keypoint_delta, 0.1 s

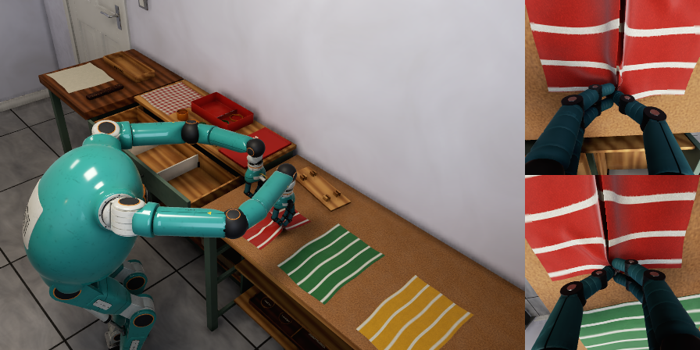R 134 1232 1309, 1 100 1, 82 -1 57, 0, tips 0 -5 146, 12 7 148, -12 8 147. L 29 1231 1451, 2 100 -1, -80 1 -60, 0, tips 0 7 146, 12 -5 147, -12 -6 146. Base. Camera 2082, 3 61 79, 100 -5 0

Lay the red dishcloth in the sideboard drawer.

R500468500t500514493i500487494m500491496 L500468500t500485493i500513494m500510496 B500500500
